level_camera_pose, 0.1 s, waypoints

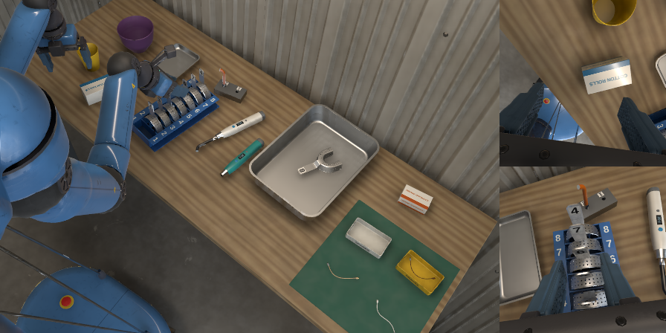R -156 1025 915, 46 77 45, 70 0 -72, 44. L -452 1003 966, 4 100 5, 99 -4 12, 94. Base. Camera 1145, 4 84 54, 100 -4 0
R461756479546577545570500428044 L387751492504600505599496512094 B500500500

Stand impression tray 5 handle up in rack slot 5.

R455747473546576545570500428044 L387751491
